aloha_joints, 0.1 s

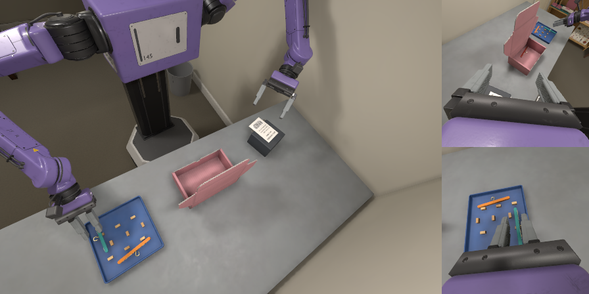R joints 109 102 48 117 31 35 37, 500 -473 77, 74 -6 -67, -7 -100 1, 26. L joints 159 38 1 115 47 -42 79, 516 194 254, 35 -75 -56, -91 -42 0, 94. Torso joints 708. Base. Camera 720 -294 777, -29 41 -87, 60 78 16
[2.774, 0.660, 0.013, 2.007, 0.816, -0.732, 1.383, 1.00, 1.902, 1.785, 0.840, 2.040, 0.549, 0.616, 0.647, 0.28, 0.708, 0.000, 0.000, 0.000]

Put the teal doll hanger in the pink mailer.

[2.774, 0.660, 0.012, 2.007, 0.816, -0.732, 1.383, 1.00, 1.910, 1.756, 0.814, 2.016, 0.530, 0.597, 0.690, 0.28, 0.708, 0.000, 0.000, 0.000]
